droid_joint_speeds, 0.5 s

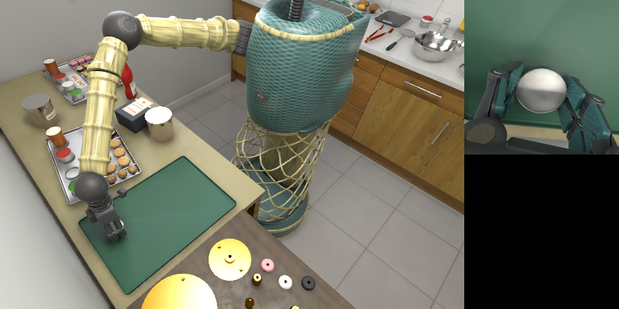R joints 112 11 37 74 131 55 -128, 892 -57 41, 0 0 -100, 22 98 0, 58. Torso joints 609. Base. Camera 978 536 938, -50 -44 -74, -68 73 2

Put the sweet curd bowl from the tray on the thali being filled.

[0.18, 0.19, -0.05, 0.12, 0.03, 0.07, -0.13, 0.52, -0.001, 0.000, 0.000, -0.002]
